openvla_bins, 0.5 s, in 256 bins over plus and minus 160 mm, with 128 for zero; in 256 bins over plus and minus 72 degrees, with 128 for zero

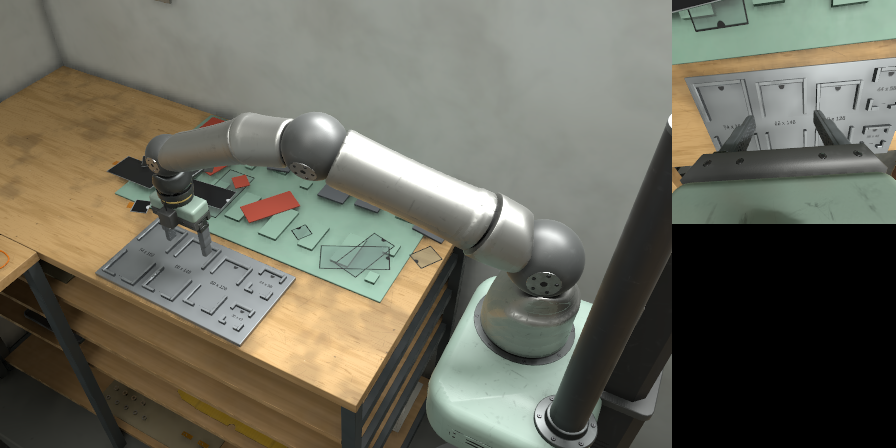R -305 36 1318, 2 73 69, 87 33 -37, 84. Base. Camera 990, -1 -73 -69

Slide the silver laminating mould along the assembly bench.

128 129 128 128 128 128 201 128 128 128
